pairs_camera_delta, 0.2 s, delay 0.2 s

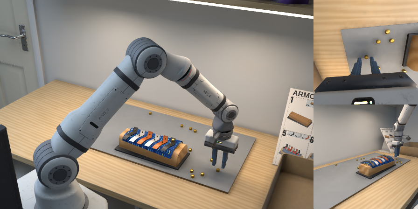R 229 215 1401, -1 88 47, -89 -23 39, 25. Camera 896, 1 -88 -47

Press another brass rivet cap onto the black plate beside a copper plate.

position x=-1 y=+18 z=+11 grip=-25
